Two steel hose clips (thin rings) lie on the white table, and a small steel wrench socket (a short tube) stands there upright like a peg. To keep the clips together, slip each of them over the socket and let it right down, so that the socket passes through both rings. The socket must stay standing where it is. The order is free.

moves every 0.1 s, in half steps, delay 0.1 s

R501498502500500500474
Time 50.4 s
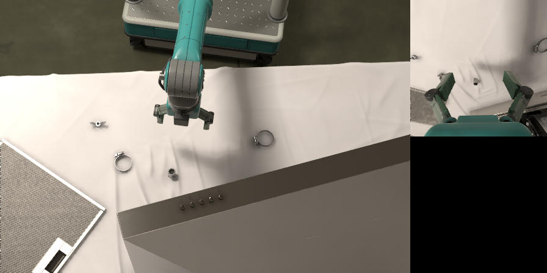C569 R500877397500600500599500486096

R507498504498510499500
R520500505491524496500
R535504507486540494500
R544508509482558488500
R548508508479566483500
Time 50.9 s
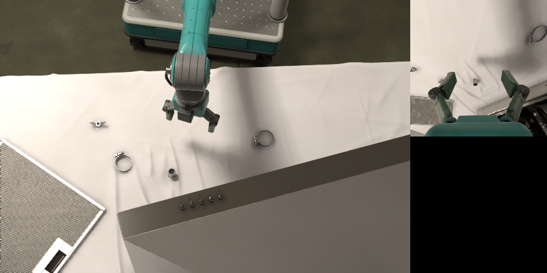C569 R506878398503600492593495464083

R550506507478568479500
R548506508481568476500
R544508509482568474500
R543508507483568469500
R543508507483566467500
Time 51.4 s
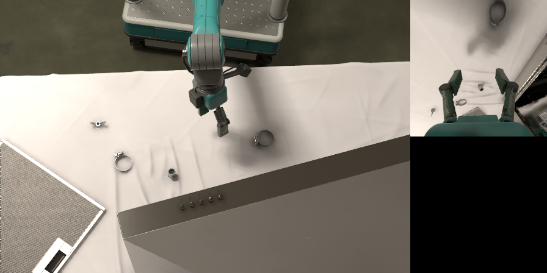C569 R519881399511594469548468419070

R541506507484564463500
R541506507485564461500
R543508507488562458500
R543510505487558454500
R541510505487556452500
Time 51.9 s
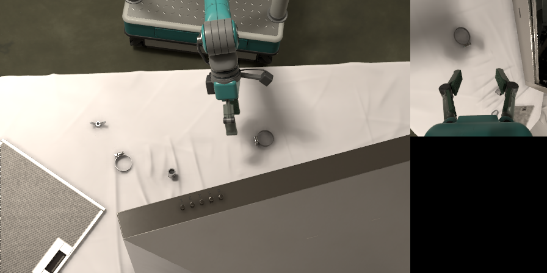C569 R531883401518583448479451415070

R541510507490556449500
R543512505492552446500
R543514505491550444500
R543518505493548444500
R542524503492544442500
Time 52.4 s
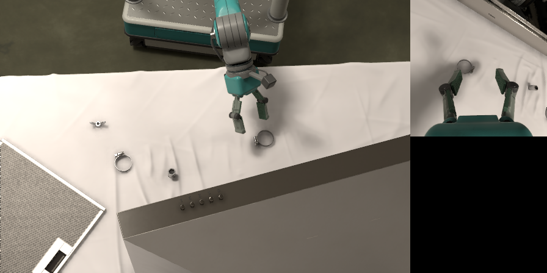C569 R543887401525567430422471445070

R533524499493536450500
R520522499496524464500
R510512497499512480500
R502504499498504492500
hold
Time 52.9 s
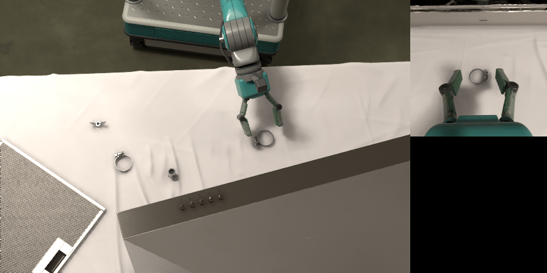C569 R549893401527555421406500467070

hold
R501496502
hold
hold
R501494504
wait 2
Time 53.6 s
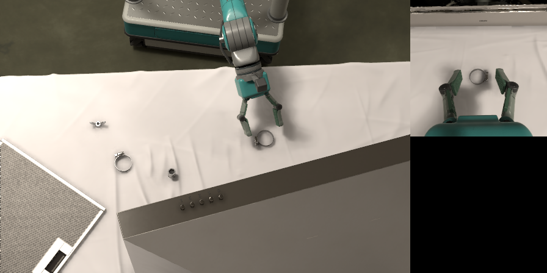C569 R549893401527555421406500467070

R500500500
R500510494
R503520489
R503524489502500499500
R504522493502500499460
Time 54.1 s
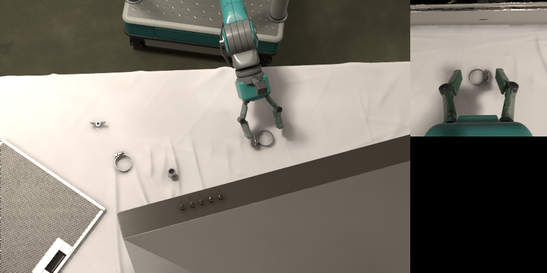C569 R550895399527555421406500467070

R503514495500500500460
R501510498498500501460
R499504498
hold
R499496502500500500460
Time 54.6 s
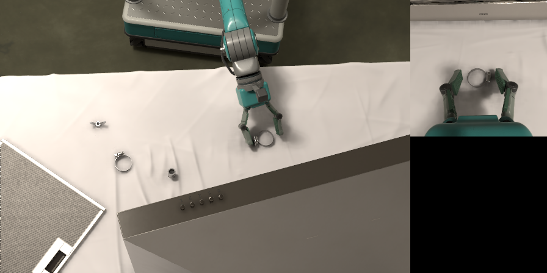C569 R550900398527555421406500467064

R499496502500500500460
R501498502500500500490
R501498502500500500490
R501496502500500500490
hold
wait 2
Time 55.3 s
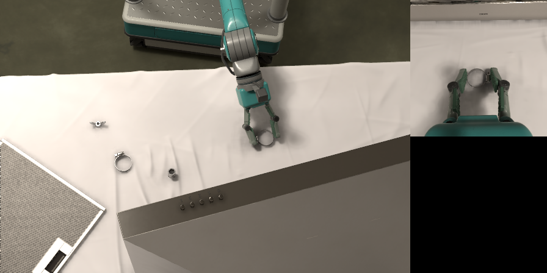C569 R550900398527555421406500467049

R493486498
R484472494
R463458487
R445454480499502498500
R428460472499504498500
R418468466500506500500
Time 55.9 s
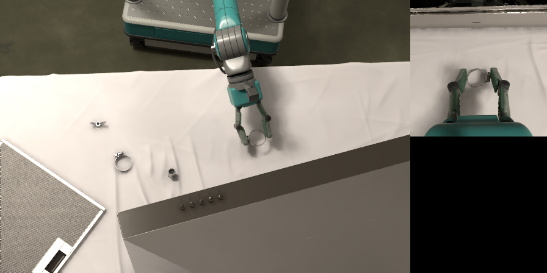C569 R543892395527555421405501468049

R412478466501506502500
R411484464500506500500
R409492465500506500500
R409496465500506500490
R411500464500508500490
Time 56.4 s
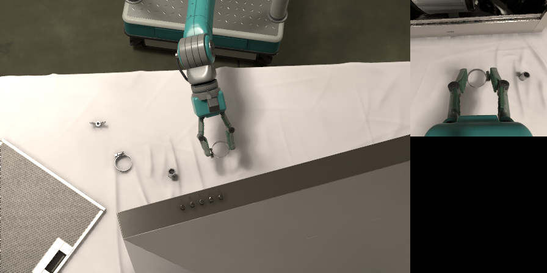C569 R519888385524555420404501472048

R414506465501508502490
R419510470
R429510474498504501500
R449508481
R470506489500502500500
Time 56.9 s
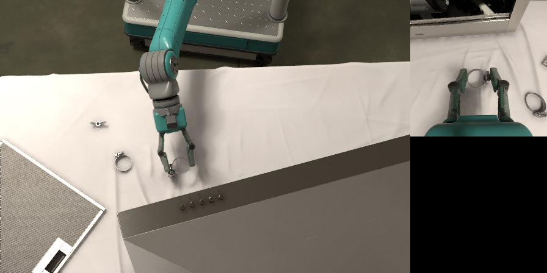C569 R496890375520555419403501477048

R486500495
hold
hold
hold
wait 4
R502508501
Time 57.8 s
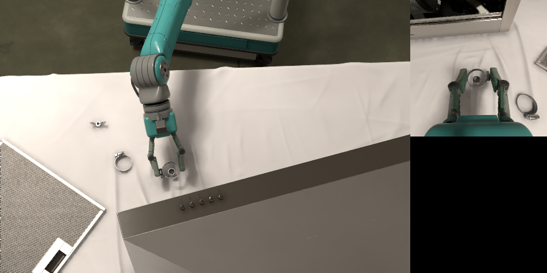C569 R492891374519555419402501478048

R503520503
R503526503
R502526501
R501522502
R501516502500500500522
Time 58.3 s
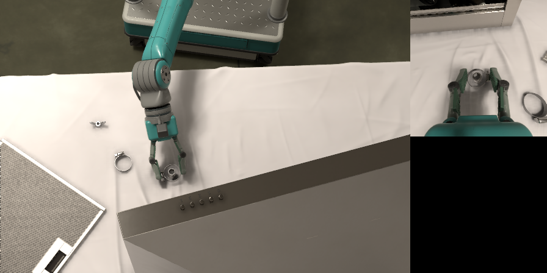C569 R492898374519555419403501478048

R501508502
R501502502
hold
hold
hold
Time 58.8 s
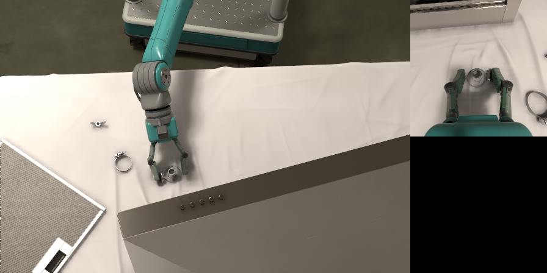C569 R492900374519555419403501478065

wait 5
R498496501
hold
hold
hold
R498482507
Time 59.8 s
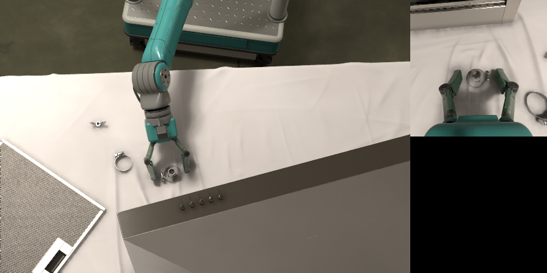C569 R492900374519555419403501478070

R493466512500502500500
R475452523498510501500
R455450533498518501500
R431464537498526501500
R415482538498530501500
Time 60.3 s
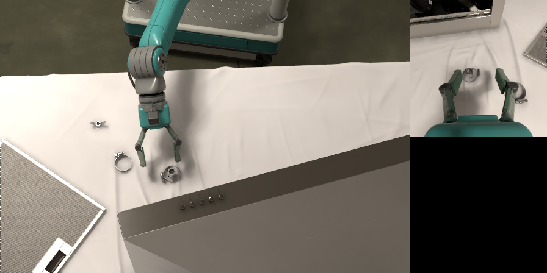C569 R485890379511555417401500487070

R411500533498530501500
R419508524498528501500
R445516513498520501500
R468516505498512501500
R487508499
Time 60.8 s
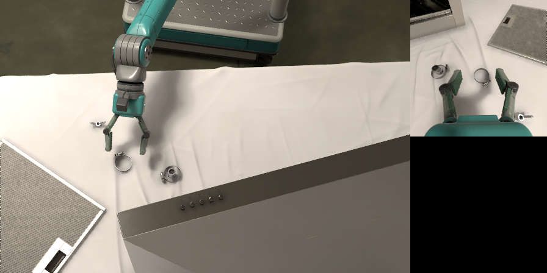C569 R465892385491553416401500511070

R498502501
hold
hold
R500508492500498500500
R498520484500496500500
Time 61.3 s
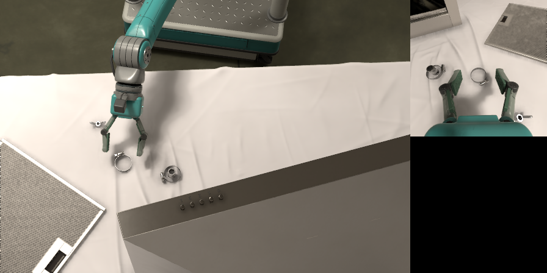C569 R464893385490553416401500512070

R498522486500494500500
R499520490500496500460
R500514494500498500460
R501510496500498500460
R500504500500500500460
